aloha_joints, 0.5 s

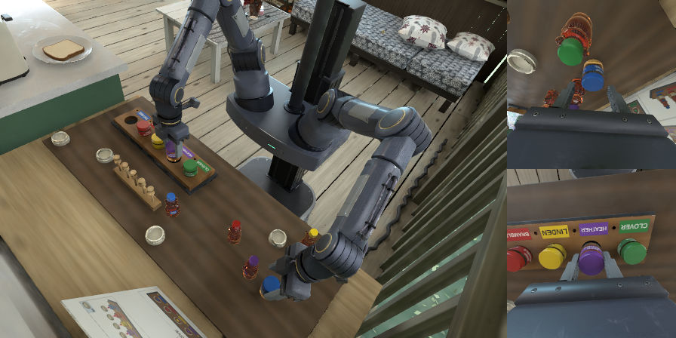R joints -30 42 -21 91 -7 54 17, 497 -107 864, 0 0 -100, -1 100 0, 43. L joints 37 46 24 62 -13 64 -78, 596 387 859, 21 -35 -91, 86 51 0, 62. Torso joints 447. Base. Camera 888 457 1577, -55 -35 -75, -66 74 13
[0.638, 0.809, 0.414, 1.079, -0.229, 1.113, -1.360, 0.56, -0.517, 0.729, -0.367, 1.596, -0.124, 0.937, 0.295, 0.39, 0.447, 0.000, 0.000, 0.000]

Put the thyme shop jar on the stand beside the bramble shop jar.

[0.646, 0.830, 0.410, 1.084, -0.232, 1.088, -1.371, 0.56, -0.518, 0.740, -0.373, 1.603, -0.117, 0.921, 0.292, 0.31, 0.447, 0.000, 0.000, 0.000]
